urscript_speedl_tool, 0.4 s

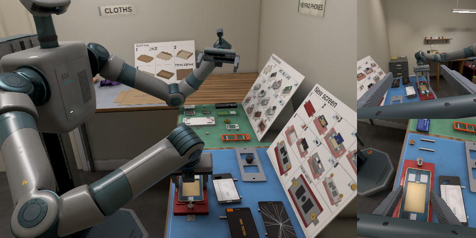R 2 543 702, 3 85 53, 100 0 -5, 73. L 126 264 1029, -22 7 -97, -97 -12 21, 128. Camera 576, -3 42 91, 100 7 0

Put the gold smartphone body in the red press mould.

speedl(in_tool([-0.003, 0.000, 0.008, 0.00, 0.02, 0.00]), a=5) # right
rq_move(125) # right
speedl(in_tool([0.000, 0.000, -0.001, 0.00, 0.00, 0.00]), a=5) # left
rq_move(0) # left
